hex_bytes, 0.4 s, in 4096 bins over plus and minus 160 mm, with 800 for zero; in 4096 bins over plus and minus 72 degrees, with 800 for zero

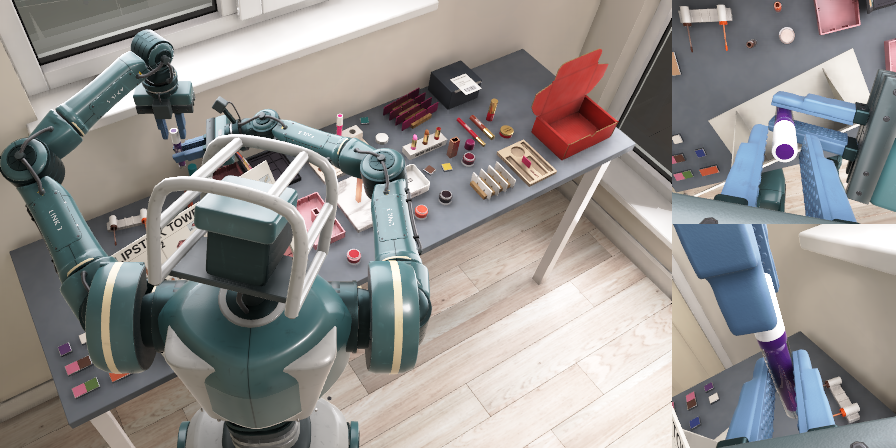R -318 1031 972, -95 29 -11, -11 0 99, 15. L -319 966 971, 1 100 -1, 100 -1 4, 26. Base. Camera 1366, 2 80 60, 100 -2 0

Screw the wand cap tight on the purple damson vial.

800800800800800800FFF8017FD7EC7F9803345C3E800800800
